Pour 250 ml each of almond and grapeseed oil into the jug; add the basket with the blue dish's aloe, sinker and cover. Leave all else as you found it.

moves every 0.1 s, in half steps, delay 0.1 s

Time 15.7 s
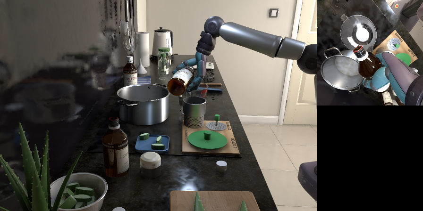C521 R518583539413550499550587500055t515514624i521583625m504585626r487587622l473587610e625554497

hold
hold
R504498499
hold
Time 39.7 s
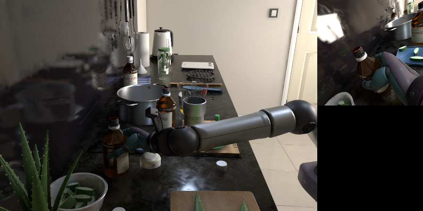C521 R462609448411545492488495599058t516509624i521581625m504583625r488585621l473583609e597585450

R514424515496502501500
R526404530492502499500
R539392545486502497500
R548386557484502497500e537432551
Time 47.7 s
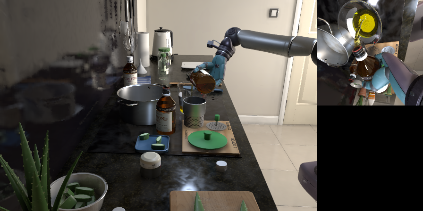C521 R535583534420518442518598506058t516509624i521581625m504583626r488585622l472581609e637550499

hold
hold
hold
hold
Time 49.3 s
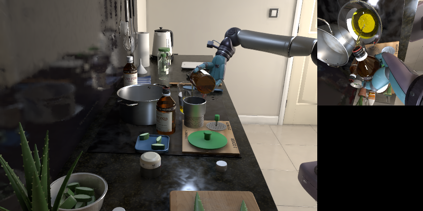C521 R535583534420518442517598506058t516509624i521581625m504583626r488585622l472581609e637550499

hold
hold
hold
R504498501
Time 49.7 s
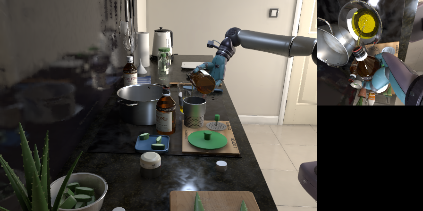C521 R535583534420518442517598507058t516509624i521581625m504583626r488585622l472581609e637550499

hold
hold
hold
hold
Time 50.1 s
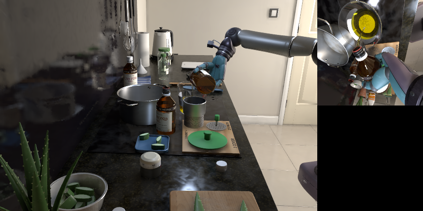C521 R535583534420518442517598507058t516509624i521581625m504583626r488585622l472581609e637550499

hold
hold
hold
hold
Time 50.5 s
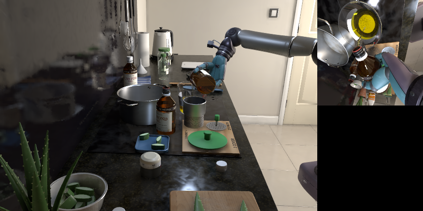C521 R535583534420518442517598507058t516509624i521581625m504583626r488585622l472581609e637550499

hold
hold
hold
R503498499498500499500
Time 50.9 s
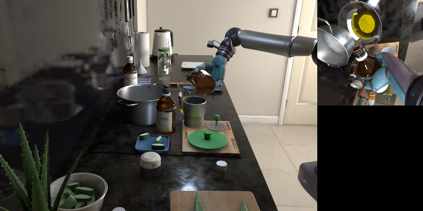C521 R535583534420518442517598507058t516509624i521581625m504583626r488585622l472581609e637550499

R502498501
R502498501496500499500
R501498503496500501500
R502498501494500500500
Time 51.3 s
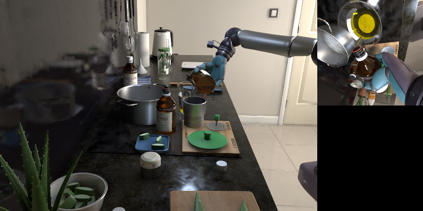C521 R535583534420518442518598506058t516509624i521581625m504583626r488585622l472581609e637550499

hold
R502498501
hold
hold
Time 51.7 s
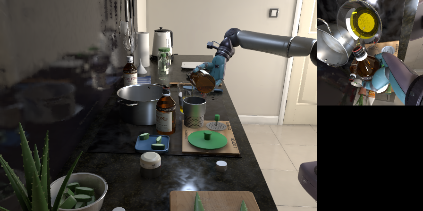C521 R535583535420516442518598504058t516509624i521581625m504583626r488585622l472581609e636550500

hold
R504498499
hold
R504498499506500500500
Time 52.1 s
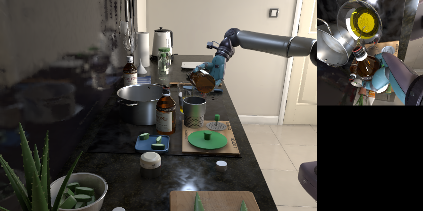C521 R535583535420516442518598504058t516509624i521581625m504583626r488585622l472581609e636550500

R503496499512500502500
R503494497520500503500
R503494497524500504500
R503494497522500503500
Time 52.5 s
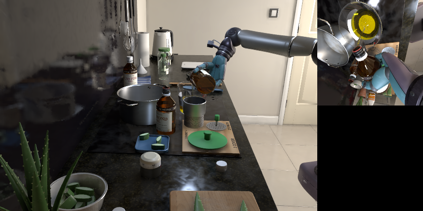C521 R535583535420519443517598509058t516509624i521581625m504583626r488585622l472581609e637550498

R503494499518500502500
hold
hold
hold
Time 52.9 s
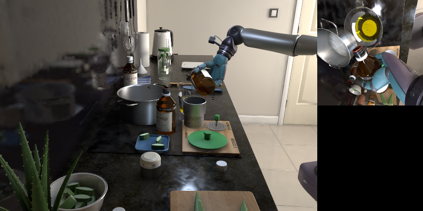C521 R535582534420524445515597520058t516509624i521581625m504583626r488585622l472581609e640549496

hold
hold
hold
hold
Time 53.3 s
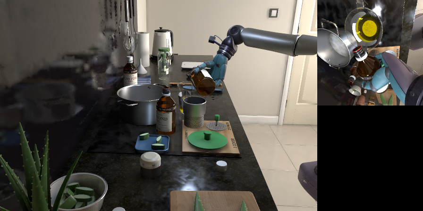C521 R535582534420525445515597521058t516509624i521581625m504583626r488585622l472581609e640549496

hold
hold
hold
hold
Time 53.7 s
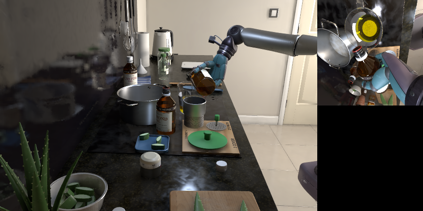C521 R535582534420525445515597521058t516509624i521581625m504583626r488585622l472581609e640549496

hold
hold
R502494501508500501500
R502490501516500501500
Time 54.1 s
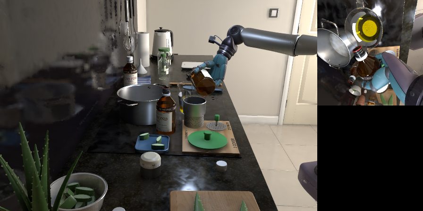C521 R535582534420525445515597521058t516509624i521581625m504583626r488585622l472581609e640549496

R502486501528500503500
R502484501539500505500
R500480500544500507500
R501478503546500507500
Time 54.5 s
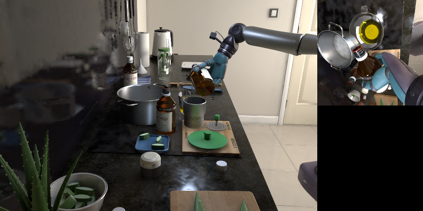C521 R535581535420531449514593534058t516509624i521581625m504583626r488585622l472581609e643548494

R499476502546502507500
R496474499547502506500
R481466481546500507500
R466458459544498507500
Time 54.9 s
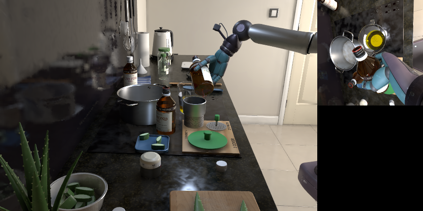C521 R534578535418540459510581558058t516509624i521581625m504583626r488585622l472581609e649547490

R445452432538496507500
R431448413533496507500
R422454401530496506500
R420462396529494508500
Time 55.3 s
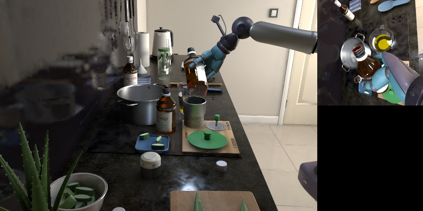C521 R526571526417546468506565576058t516509624i521581625m504583626r488585622l472581609e650547489

R418472395527494507500
R416482393527494507500
R416490393529494508500
R416496393529494508500
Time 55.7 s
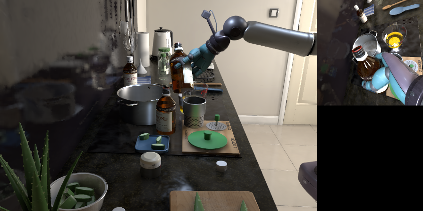C521 R512566509416548473502551586058t516509624i521581625m504583626r488585622l472581609e642548486

R416496393529494508500
R416498393530494506500
R416500393530494506500
R416506395529494508500e412548448
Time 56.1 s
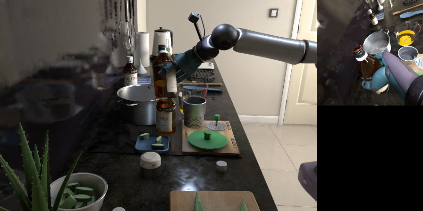C521 R497565491415549479497535594058t516509624i521581625m504583626r488585622l472581609e629552480

R419518398527496507500e413554447
R420534400527496507500
R425552404525496507500
R429568410523494506500
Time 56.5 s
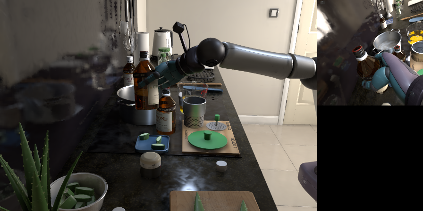C521 R483568473414549485493518598058t516509624i521581625m504583626r488585622l472581609e615560471

R438584422521494505500
R444596428520496505500
R448604436517496506500
R453606439517496506500
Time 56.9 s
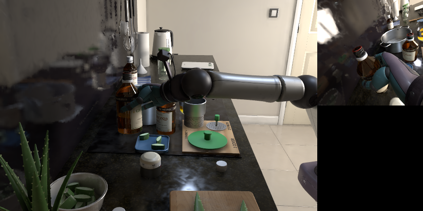C521 R471582459413548489490505599058t516509624i521581625m504583626r488585622l472581609e604571461

R460598450513496505500
R471588462512498502500
R484572480
R494558492
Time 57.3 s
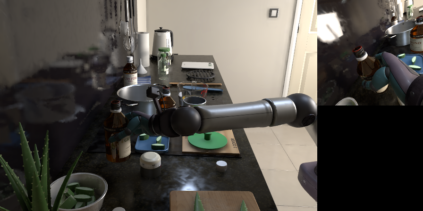C521 R463599449412547492488496599058t516509624i521581625m504583626r488585622l472581609e597582453

R501544503
R503530503
R503518503
Rt501533494i499481497m500489498r500496500
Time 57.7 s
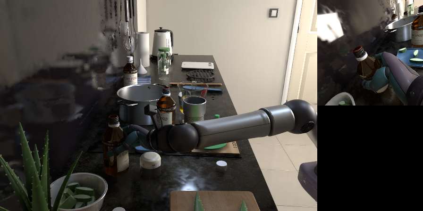C521 R462608448412547492488494599058t516509624i521581625m504583626r488585622l472581609e597585451

R501500503t500511500i500494500m500496500r500499500l500499500
Rt500499500i500501500m500501500r500501500l500501500
R501498503t500497500i500503500m500503500r500503500l500502500
Rt500497500i500505500m500505500r500505500l500505500
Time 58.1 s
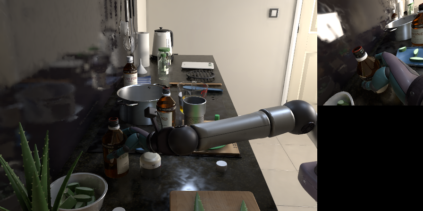C521 R462609448412547492488494599061t516506624i521582625m504583626r487585622l472581609e597585450

Rt500487499i500516499m500517499r500514500l500515497
Rt500485499i500517499m500515499r500512500l501514497
Rt499491500i500511500m500509500r500508500
Rt499499501m500501500l500504498
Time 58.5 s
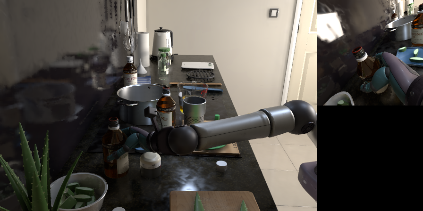C521 R462609448412547492488494599087t516495624i521596625m504598625r487598622l472594607e597585451

Ri500498501l500502499
Rt500503500
R501498503499500502500t500502500i500499500
hold
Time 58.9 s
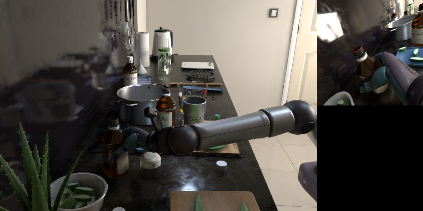C521 R462609448412547492488494599090t515494625i521599626m504599625r487600622l473597606e597585451

hold
hold
hold
hold
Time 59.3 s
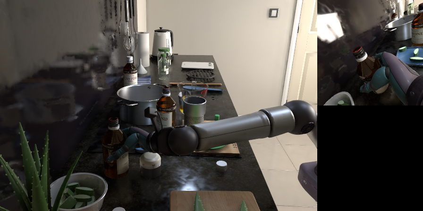C521 R462609448412547492488494599088t515495624i521598625m504599625r487600622l473598606e597585450

R503498503
hold
hold
hold
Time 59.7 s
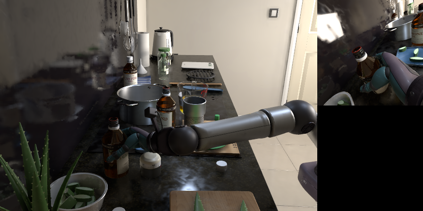C521 R462609448412547492488494599088t515495624i521598625m504599625r487600622l473598606e597585450

R517490506
R533482507
R551468507
R563456507
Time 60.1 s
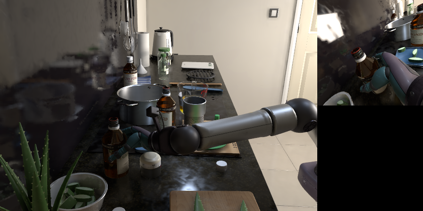C521 R464608448412546492488494599088t515495624i521598625m504599625r487600622l473598606e599583450

R573442508e565430514
R581432511
R575436511
R559450508
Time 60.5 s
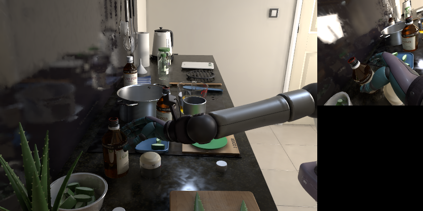C521 R475600449412546492488494599088t515495624i521598625m504599625r487600622l473598606e610571452

R534470505
R516486503
hold
hold
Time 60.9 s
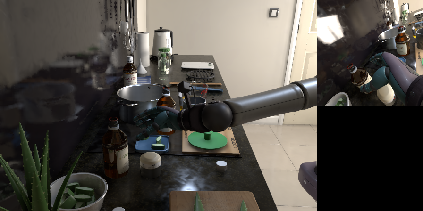C521 R483593450412546492488494599088t515495624i521598625m504599625r487600622l473598606e617565454

hold
Rt500499500i499501500m500494499r500498500
Rt500497500i497504500m500472493r500481498l500494502
Rt500495499i495506499m501451472r501452482l503465502
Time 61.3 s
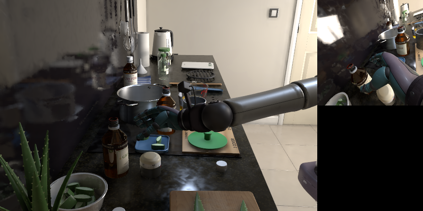C521 R483593450412547492488494599088t515495624i521599625m504598625r487599622l473598606e617565454

Rt500494498i495505498m502454455r502445458l506444482
Rt500496499i497503499m501473459r502463451l506451458
Rm500492477r501486463l502476454
Rt500499500m501499495r501498483l501496472
